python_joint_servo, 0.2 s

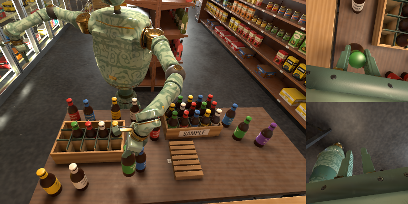R joints 74 101 -88 84 122 -89 29, 265 -665 261, -1 1 -100, -35 -94 0, 20. L joints 82 47 -77 52 130 -92 -35, 597 379 294, 17 -36 -92, -90 -43 0, 29. Torso joints 434. Base. Camera 906 602 898, -70 -27 -66, -42 91 6
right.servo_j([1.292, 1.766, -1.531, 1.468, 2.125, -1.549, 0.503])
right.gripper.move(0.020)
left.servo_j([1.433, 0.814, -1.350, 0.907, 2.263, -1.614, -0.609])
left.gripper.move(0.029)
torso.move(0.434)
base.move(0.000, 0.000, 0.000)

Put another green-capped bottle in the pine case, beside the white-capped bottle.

right.servo_j([1.291, 1.766, -1.534, 1.467, 2.124, -1.544, 0.499])
left.servo_j([1.472, 0.815, -1.385, 1.000, 2.325, -1.667, -0.648])
left.gripper.move(0.001)
torso.move(0.435)
